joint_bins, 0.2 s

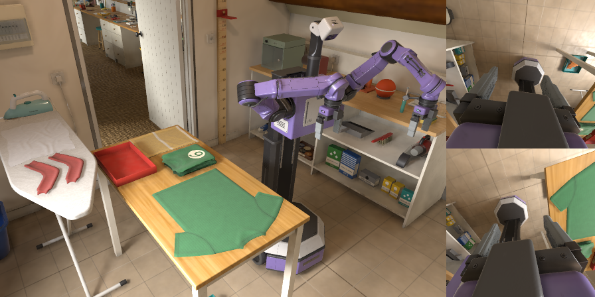R joints 152 55 60 120 -12 -116 96, 371 -202 1113, 0 0 -100, 0 -100 0, 94. L joints 151 23 30 89 -6 -91 55, 524 205 1080, 0 0 -100, 0 -100 0, 94. Torso joints 701. Base. Camera 1209 -1221 1763, -74 45 -50, 52 85 0

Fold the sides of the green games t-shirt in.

129 129 128 129 129 127 128 255 129 128 128 129 128 128 129 255 128 134 128 114
